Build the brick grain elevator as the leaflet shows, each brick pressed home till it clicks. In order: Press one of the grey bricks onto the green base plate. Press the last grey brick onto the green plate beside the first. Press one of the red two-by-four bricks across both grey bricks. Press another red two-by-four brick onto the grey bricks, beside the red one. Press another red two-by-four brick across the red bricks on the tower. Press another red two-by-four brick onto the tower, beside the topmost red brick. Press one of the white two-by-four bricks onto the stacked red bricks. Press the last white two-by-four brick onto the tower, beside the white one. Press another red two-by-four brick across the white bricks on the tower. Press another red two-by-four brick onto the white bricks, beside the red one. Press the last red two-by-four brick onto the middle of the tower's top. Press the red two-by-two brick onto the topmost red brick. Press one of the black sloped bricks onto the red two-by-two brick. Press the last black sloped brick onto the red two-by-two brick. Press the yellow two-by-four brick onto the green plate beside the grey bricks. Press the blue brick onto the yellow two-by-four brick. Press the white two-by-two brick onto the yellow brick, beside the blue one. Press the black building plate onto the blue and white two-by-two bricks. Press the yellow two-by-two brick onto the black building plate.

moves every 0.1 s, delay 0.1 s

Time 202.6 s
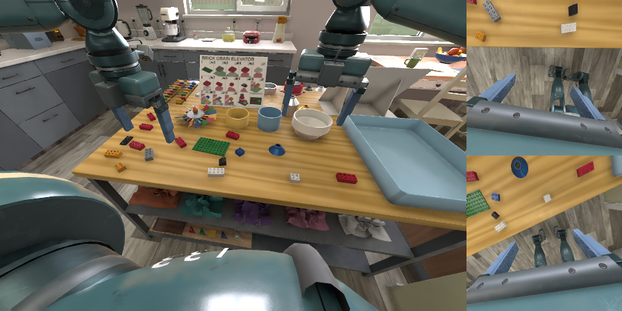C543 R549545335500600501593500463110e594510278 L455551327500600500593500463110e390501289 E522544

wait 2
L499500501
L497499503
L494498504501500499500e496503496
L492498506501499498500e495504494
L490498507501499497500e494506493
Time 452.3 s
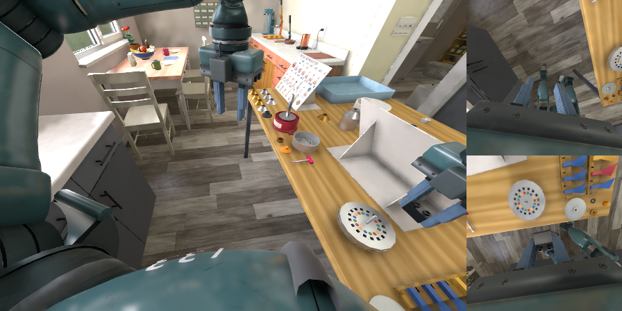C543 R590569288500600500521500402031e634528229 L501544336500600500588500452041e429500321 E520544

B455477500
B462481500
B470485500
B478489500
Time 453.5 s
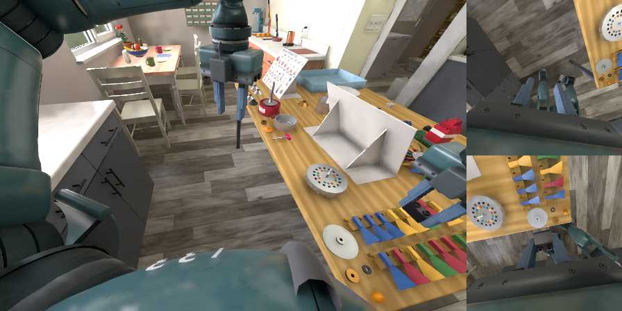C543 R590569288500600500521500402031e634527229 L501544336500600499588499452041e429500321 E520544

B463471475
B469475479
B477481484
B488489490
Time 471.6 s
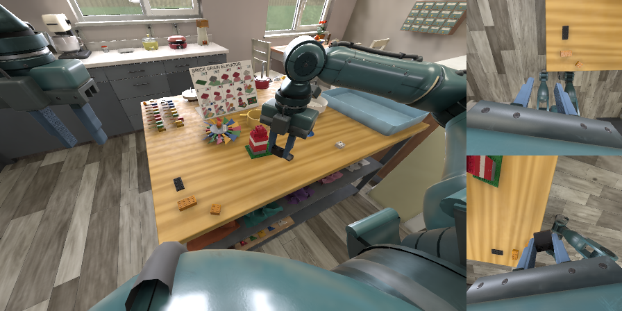C544 R533569330500600500579500438031e606527311 L434544310501600500598499520041e388500253 E480544

B516488537
B513490532
B511491527
B509493522
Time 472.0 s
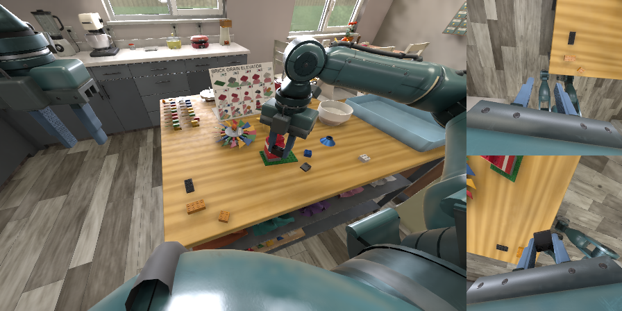C544 R533569330500600500579500438031e606527312 L434544310501600500598499520041e388500253 E480544

B507494517
B505496512
B503497508
hold
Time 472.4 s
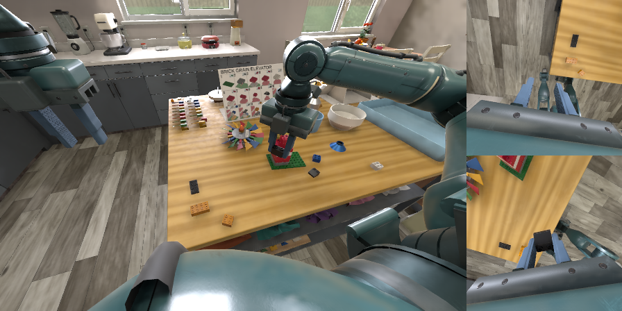C544 R533569330500600500579500438031e605527314 L434544310501600500598499520041e388500252 E480544

hold
hold
hold
hold
R502495505500494500500
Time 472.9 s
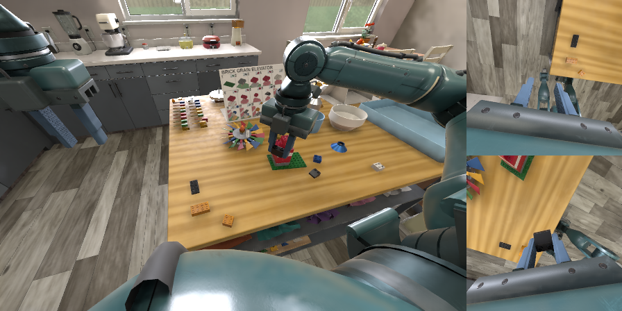C543 R533569331500600500579500438031e605528314 L434544310501600500598499520041e388500252 E480544

R504490510500487500500
R504491513500483500500
R505495514500481500500
R505499515500481500500
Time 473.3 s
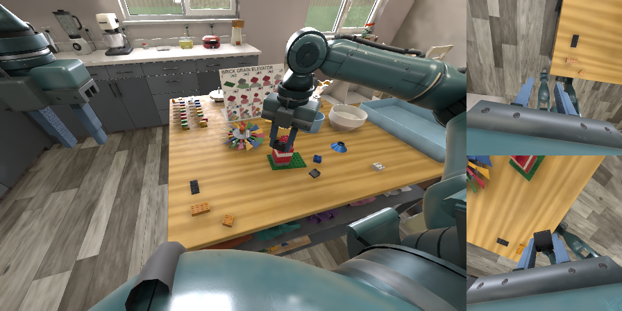C543 R534566334500600500587500451031e605527314 L434544310501600500598499520041e388500252 E480544

R505501515500481500500
R505503515500481500500
R505504514500480500500
R506505514500480500500
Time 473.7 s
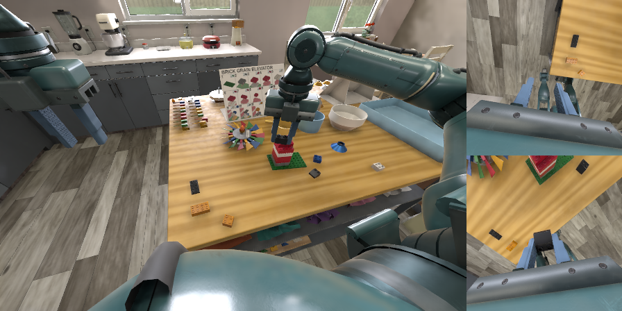C543 R536567340500600500597500477031e605528314 L434544310501600500598499520041e388500252 E480544

R506506515500481500500
R505507515500481500500
R505507514500481500500
R505507514500481500500e500499500
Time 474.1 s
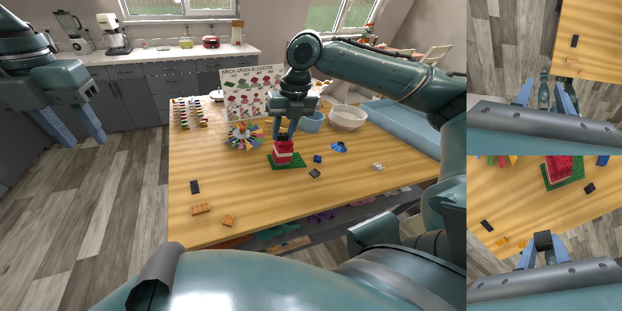C543 R539569346500600499600500502031e605530315 L434544310501600500598499520041e388500252 E480544

R505507514500480501500
R505507515501480501500
R506508515501481500500
R506508515500481500500
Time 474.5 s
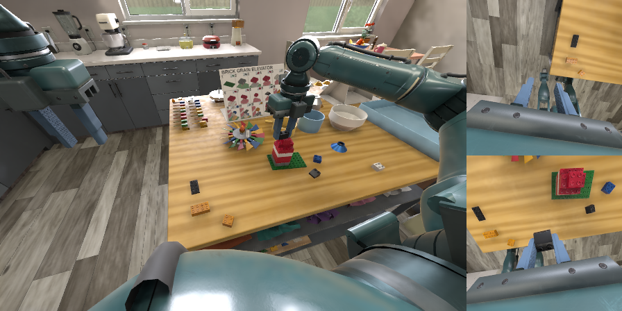C543 R541572352499600499594501534031e605530315 L434544310501600500598499520041e388500252 E480544

R505508514500481500500
R505508514500481500500
R505508514500480500500
R505508515500480500500
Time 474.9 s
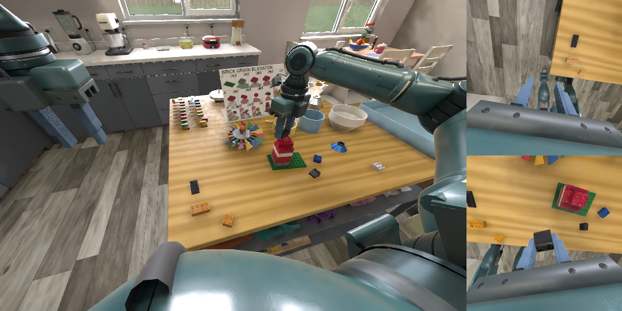C543 R543575358500600499583501555031e604532316 L434544310501600500598499520041e388500252 E480544

R505508515500481500500
R506508515500481500500
R506507514500480500500
R505508514500480500500
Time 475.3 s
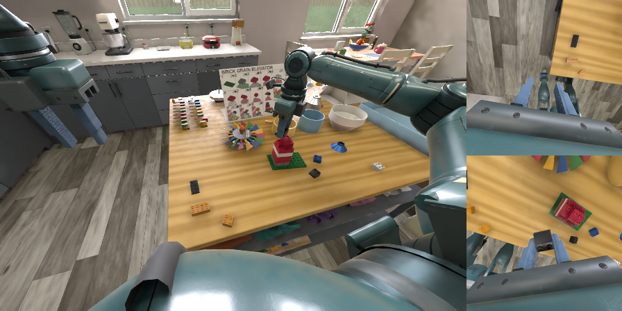C543 R546579365500600499562501579031e602533317 L434544310501600500598499520041e388500252 E480544

R505508515501481500500
R505508515501481500500
R506508514500481500500e496500503
R506509514500481500500e494498504
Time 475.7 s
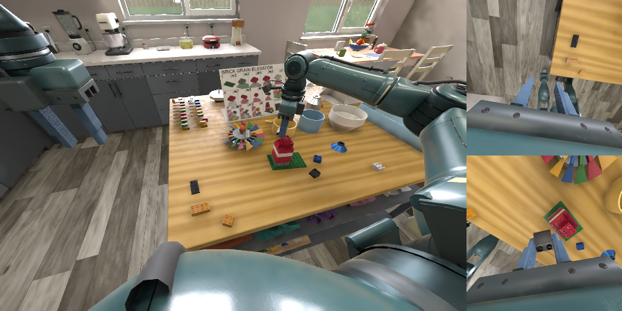C543 R548582371500600499537500593031e601535318 L434544310501600500598499520041e388500252 E480544

R505509515500480500500
R505509515500480500500
R505508514500481501500
R505508512500484500500
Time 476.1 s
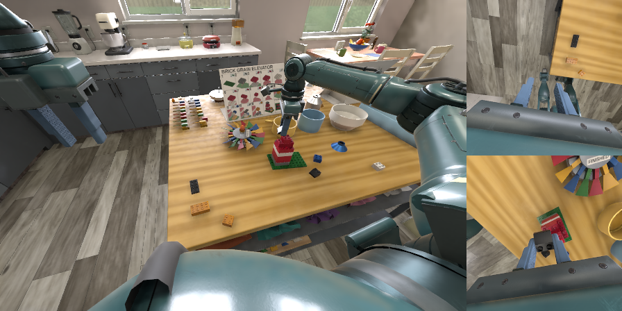C543 R550585376501600499513501599031e598534320 L434543310501600500598499520041e389500252 E480544

R504507510500487500500
R503506507500490500500
R502504505501493500500
hold
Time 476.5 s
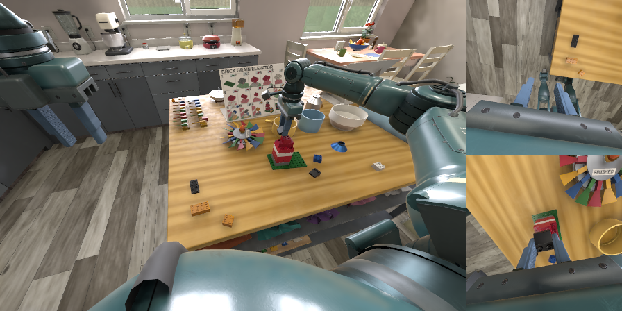C543 R552588381500600499489501599031e596536322 L434543310501600500598499520041e389500252 E480544

R500500501500499500500
hold
hold
hold
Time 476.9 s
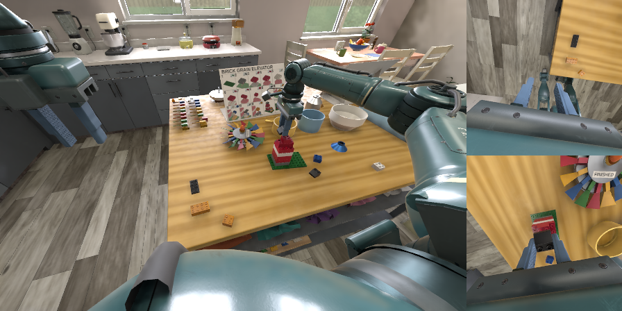C543 R552589382501600499486501599031e596536322 L434543310501600500598499520041e389500252 E480544

R503505499501502501500
R507511499501503502500
R507512499501502502500
R503510500
R500506500
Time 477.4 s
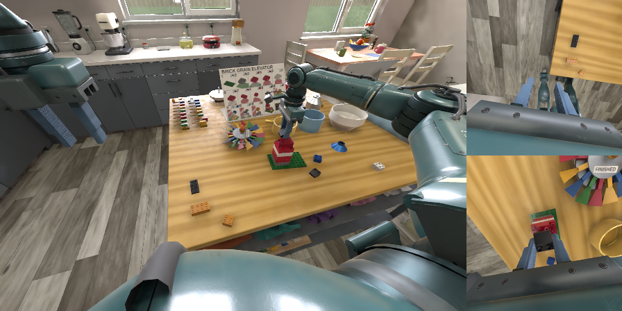C543 R554592382498600500489499599031e598537320 L434543310501600500598499520041e388500252 E480544

R500503500
R501501500
hold
R500501500
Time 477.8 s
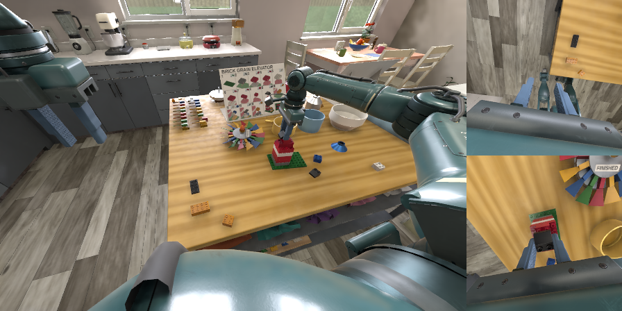C543 R554594382498600501489499599031e598538320 L434543310501600500598499520041e389500252 E480544

R499500501
R499500500
R499500499
hold
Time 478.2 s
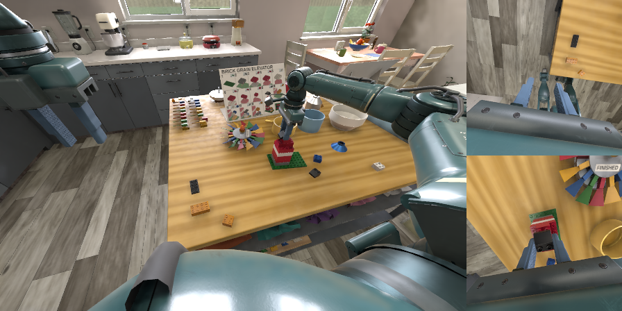C543 R554594382498600501489499599031e598538320 L434543310501600500598499520041e389500252 E480544

R500500500
R500501500
R500502500
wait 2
R500507500
R500512500
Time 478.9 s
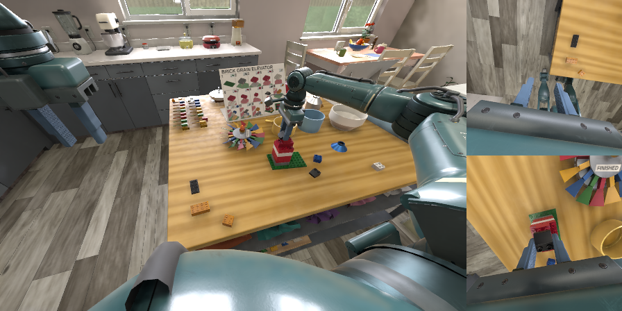C543 R554594382498600501489499599031e598538320 L434543310501600500598499520041e389500252 E480544

R500514500
R500515500
R500515500499500501500
hold
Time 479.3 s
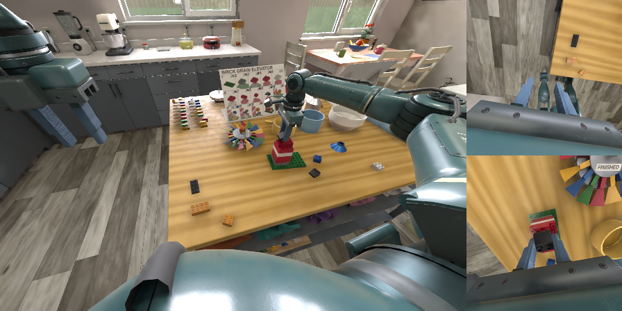C543 R554595383499600501489499599031e598539321 L434543310501600500598499520041e389500253 E480544

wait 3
R500508500
R500501500500500500510
R500500500
hold
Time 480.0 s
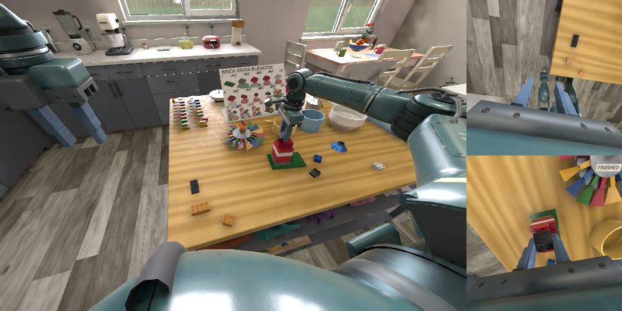C543 R554595382499600501489499599032e598539320 L434543310501600500598499520041e389500252 E480544

hold
R500497500
R501488500
R504479498500499500515
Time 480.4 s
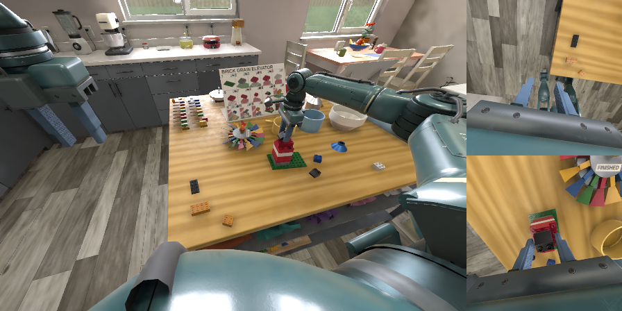C543 R554595382498600501489499599041e598539320 L434543310501600500598499520041e389500252 E480544

R518479491500494500500e515491490
R535486483499489500500e525492479
R546493478499486500500
R548499476500485499500
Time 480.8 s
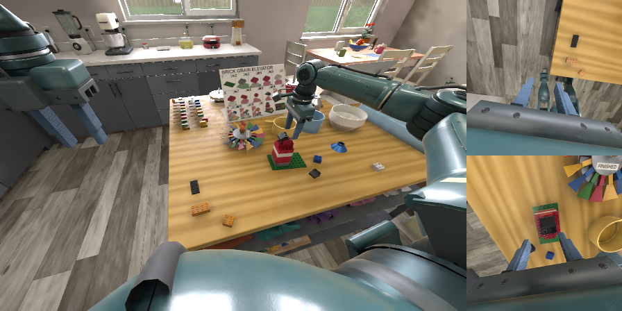C543 R562588378498600501481499598056e604536316 L434544310501600500598499520041e389500252 E480544

R548499477500485499500
R548502477499485499500
R544510479499487499500
R536521482500489499500
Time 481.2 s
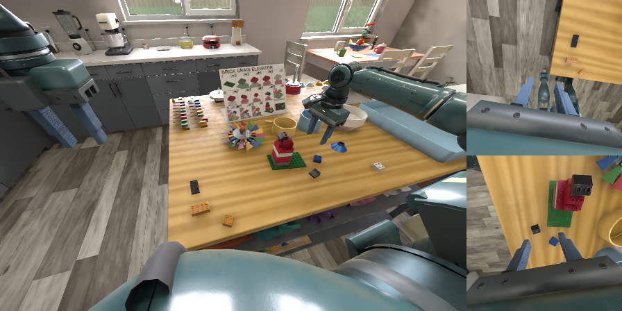C543 R582587368499600500460499592056e617536302 L434544310501600500598499520041e388500252 E480544

R521536489500493500500
R507547496
R500549500
R500544500
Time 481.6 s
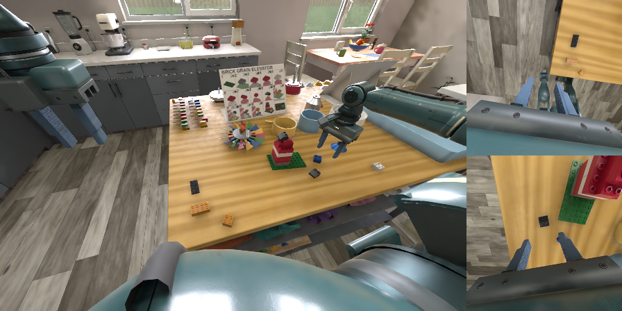C543 R592598363500600500450500587056e622538295 L434544310501600500598499520041e388500252 E480544

R500534500
R500524500
R500514500
R499509500
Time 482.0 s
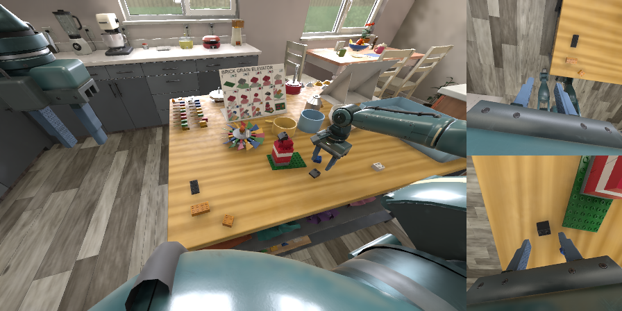C543 R592616363500600500450500587056e620541297 L434544310501600500598499520041e388500252 E480544

R500505500
R500502500
hold
hold
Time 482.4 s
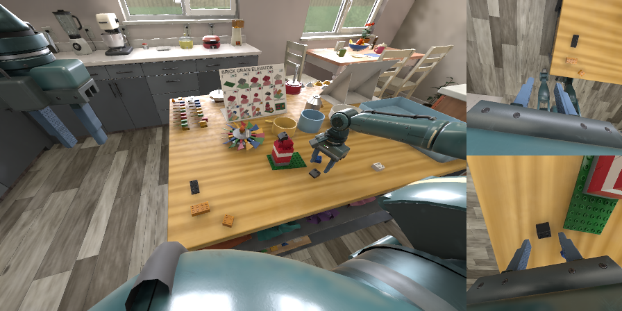C543 R592618363500600500450500587056e620541298 L434544310501600500598499520041e388500252 E480544

hold
R500509500500501500500
R500519499500502500500
R500525499
R500523500e495502508
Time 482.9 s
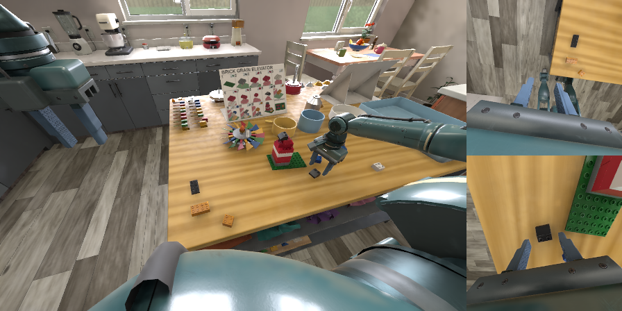C543 R592623363500600500452500588056e620542298 L434544310501600500598499520041e388500252 E480544

R499518500500500500500
R500512500
R500507499
hold
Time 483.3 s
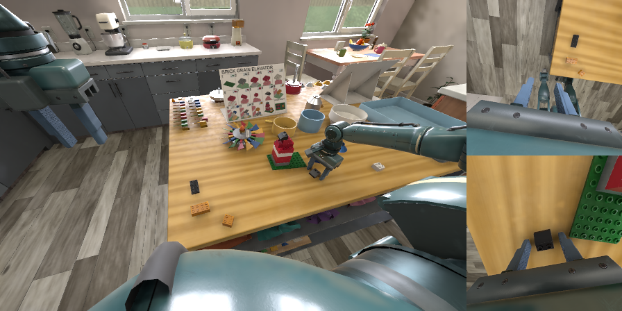C543 R592630363500600500452500588056e618543301 L434544310501600500598499520041e389500252 E480544

hold
R500500500500500500460
R500500500500500500460
R500500500500500500460
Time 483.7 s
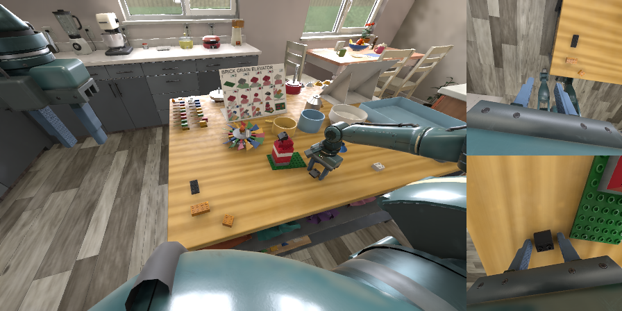C543 R592631363500600500452500588046e618543301 L434544310501600500598499520041e388500252 E480544

R500500500500500500460
R500500500500500500467
hold
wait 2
R500488500
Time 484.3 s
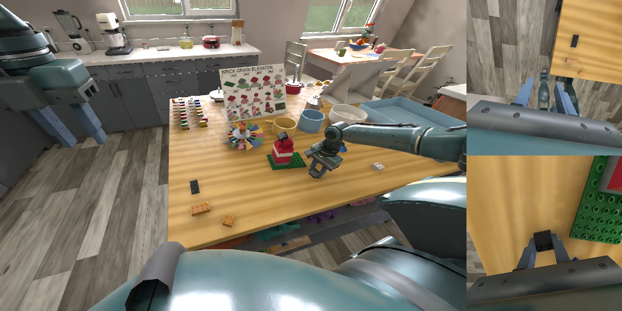C543 R592631363500600500452500588031e618543301 L434544310501600500598499520041e389500252 E480544

R500474501
R499459501500501500500
R499452501500504500500
R497455502500509500500
